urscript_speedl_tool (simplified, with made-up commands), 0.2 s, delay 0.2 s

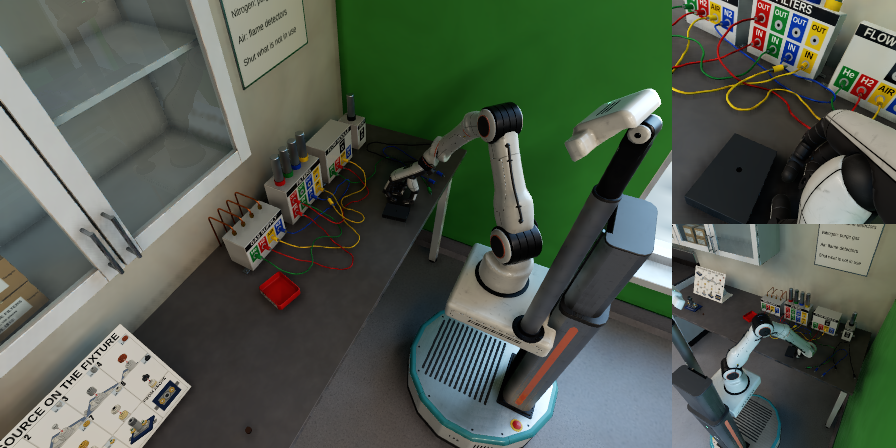R 182 1204 1209, -10 95 -29, -93 1 36, 6, tips 25 47 155, 25 87 156, 9 61 105, -14 57 94, -30 55 84. Base. Camera 2049, -5 73 68, 100 7 0

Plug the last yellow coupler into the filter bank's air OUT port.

speedl(in_tool([0.053, 0.009, 0.014, 0.13, 0.02, -0.35]), a=5)
rq_move(245)
set_thumb([0.000, 0.000, 0.000])
set_index([0.000, 0.000, 0.000])
set_middle([0.000, 0.000, 0.000])
set_ring([0.000, 0.000, 0.000])
set_little([0.000, 0.000, 0.000])
set_base([0.000, 0.000, 0.00])
